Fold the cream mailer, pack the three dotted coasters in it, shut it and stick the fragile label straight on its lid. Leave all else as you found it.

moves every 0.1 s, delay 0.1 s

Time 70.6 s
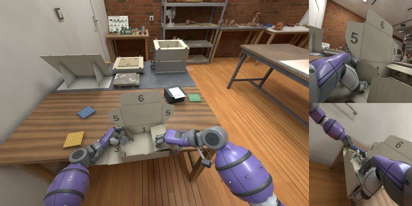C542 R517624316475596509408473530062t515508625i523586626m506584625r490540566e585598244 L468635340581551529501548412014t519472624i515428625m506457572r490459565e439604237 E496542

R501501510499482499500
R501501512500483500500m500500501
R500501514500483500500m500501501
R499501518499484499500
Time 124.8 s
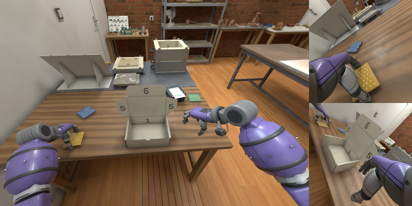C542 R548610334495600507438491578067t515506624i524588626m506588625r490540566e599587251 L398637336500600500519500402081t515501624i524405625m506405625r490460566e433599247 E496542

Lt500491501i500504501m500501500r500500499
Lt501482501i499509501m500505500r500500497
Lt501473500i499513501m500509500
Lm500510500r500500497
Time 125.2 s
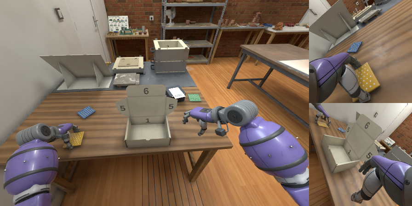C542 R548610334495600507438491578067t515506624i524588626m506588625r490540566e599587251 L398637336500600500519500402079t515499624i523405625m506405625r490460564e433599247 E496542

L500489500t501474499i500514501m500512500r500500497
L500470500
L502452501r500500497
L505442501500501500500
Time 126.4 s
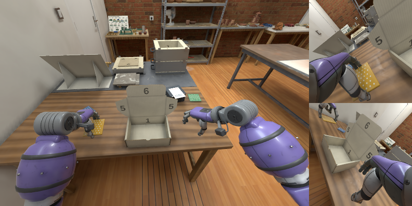C542 R548610334495600507438491578067t515506624i524588626m506588625r490540566e599587251 L441610335498599512511512401079t515498624i524405625m507405625r490458556e437602242 E496542

L562499508497502499500e507495520
L562499509496502499500e503490528
L563499510495502499500e504487533
L563500509495502499500t503475499i498514501r500499500e506484537
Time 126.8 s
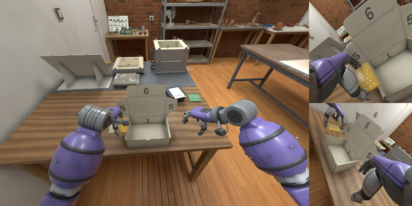C542 R548610334495600507438492578067t515506624i524588626m506588625r490540566e599587251 L468610339499600506509506401079t515498624i524405625m507405625r490458556e440598253 E496542

L561502509496502499500e506481538
L559507509496502499500e508479537
L544519508496502499500e513487522
L526534506e512500503
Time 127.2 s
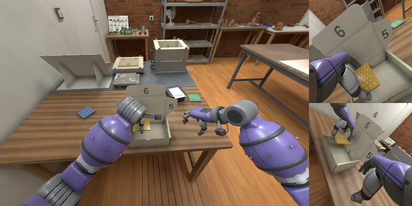C542 R548610334495600507438492578067t515506624i524588626m506588625r490540566e599587251 L492614342499600500506500400079t517498625i523405625m506405625r490457556e444591267 E496542

L509545503t500474499e506508491
L502548502e503509487
L500539502e502507489
L500527500
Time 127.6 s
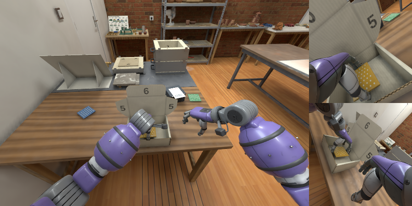C542 R548610334495600507438491578067t515506624i524588626m506588625r490540566e599587251 L495632344500600499506499400079t516498625i523405625m506405625r490457556e447594263 E496542

L499515500
hold
Lt499474499i500515501
hold
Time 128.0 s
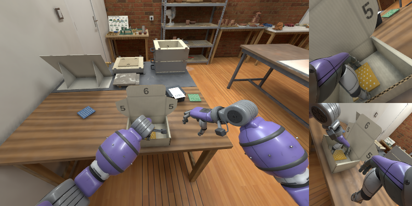C542 R548610334495600507438491578067t515506624i524588626m506588625r490540566e599587251 L495636344500600500506500400079t516498625i523405625m506405625r490457556e447594262 E496542

hold
hold
hold
L500500499
hold
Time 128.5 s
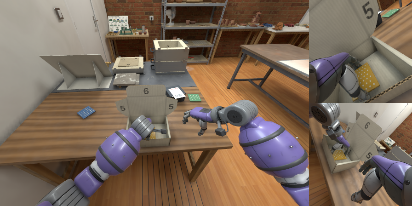C542 R548610334495600507438491578067t515506624i524588626m506588625r490540566e599587251 L495636344500600500506500400079t514498624i524405625m507405625r490457556e447595262 E496542

Lt502475499
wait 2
L499500500
R498500501 L498500499500499500500 B500501497
R496500501500499500500 L496500499 B501502494
R494500501500498500500 L494500498500498500500 B502502491
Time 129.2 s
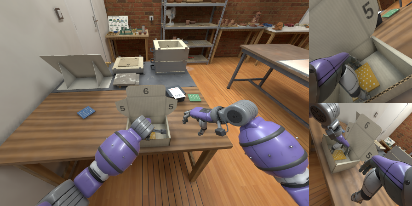C542 R547610335495600507438491578067t515506624i524588626m506588625r490540566e598587252 L494636343500600500506500400079t515498624i524405625m507405625r490457556e446595262 E496542

R493500502500498500500 L493500498500498500500 B502503489
R493500503500497500500 L492500497500497500500 B502504486
R491500502500497500500 L490500496500497500500 B502505484
R489500502500497500500 L488500496500496500500 B503505482
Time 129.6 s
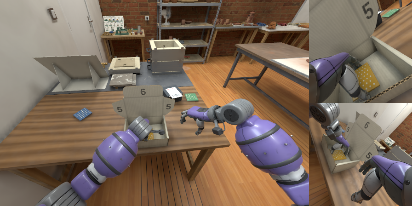C542 R544610335494600506435491576067t515506624i524588626m506588625r490540566e597587254 L491636342500600500510500401079t515498624i524405625m507405625r490457556e444596260 E496542

R488500503500496500500 L487500495499496500500 B503506480
R487500503500495500500 L487500495499496500500t503474499 B503506478
R487500502500496500500 L486501494500496500500 B503506478
R487500502500496500500 L486501493500495500500 B504506477
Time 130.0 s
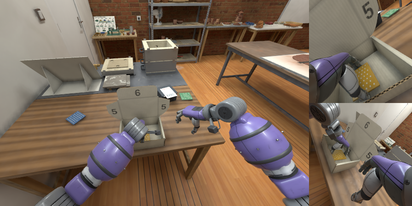C542 R539610336494600506431492572067t515506624i524588626m506588625r490540566e594588257 L486636340500600499516499401079t516498625i524405625m506405625r490457556e441597257 E496542

R487500502500495500500 L487500494500495500500 B504506478
R487500502500495500500 L487500494500496500500 B503506478
R487500501500496500500 L487500493500496500500 B503506478
R488500501500496500500 L488500493500496500500e491500495 B503506479
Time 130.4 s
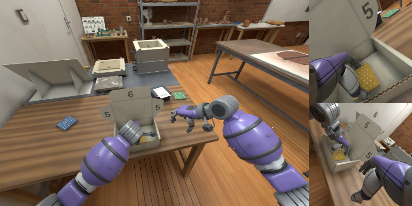C542 R533610337494600505426492567067t515506624i524588626m506588625r490540566e591588260 L480636337500600500523500403079t516499625i524405625m507405625r490457556e438598254 E496542

R488500501500496500500 L489501494500496500500t500474499 B503506480
R489500501500497500500 L490500495499497500500 B503505482
R491500500500497500500 L491500495499497500500 B503505484
R493500501 L493500496500497500500 B502504487
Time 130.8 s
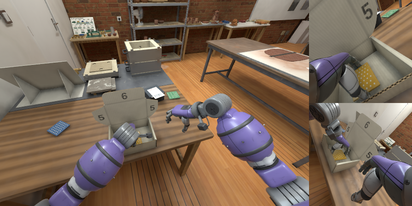C542 R528610338494600505423492563067t515506624i524588626m506588625r490540566e589588263 L475636334500600499528499404079t516499625i524405625m507405625r490457556e435598252 E496542

R494500501500498500500 L494501497 B501503490
R496500500 L495500497500499500500 B501502492
R497500500500499500500 L497500498 B501501495
hold
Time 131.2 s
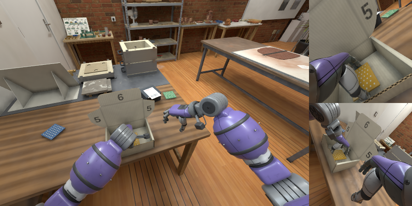C542 R526610338494600505421492561067t515506624i524588626m506588625r490540566e587588265 L472636333500600500531500405079t516499625i524405625m507405625r490457556e434598250 E496542

R500500500
hold
hold
hold
L500500500 E507501
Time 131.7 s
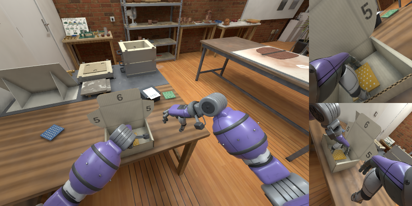C542 R526610338494600505421492561067t515506624i524588626m506588625r490540566e587588264 L472636333500600500531500405079t516499625i524405625m507405625r490457556e434598250 E496542

E527505
E552510
E568513
E563511
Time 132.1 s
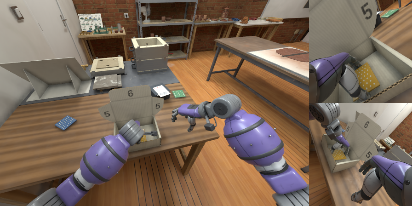C544 R544609333494600506432492573067t515506624i524588626m506588625r490540566e592587250 L490636337500600500514500401079t516499625i524405625m507405625r490457556e439597262 E505544

hold
hold
hold
hold
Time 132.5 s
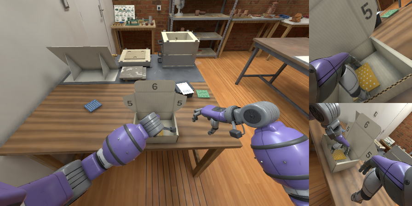C545 R558609327495600507443492582067t515506624i524588626m506588625r490540566e594587238 L505635338500600500500500400079t516499625i524405625m507405625r490457556e444597271 E513545

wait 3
Lt500484500i499509501m500507500
Lt500497500i500501500m500501500
Lt500501500i500499500m500499500
Lt500501500i500498500m500498500
Lt500501500i500498500m500498500
Lt500502500i500498500m500497500
Lt500508500i500494500m500493500r500501503
Li500497500m500493500r500502506
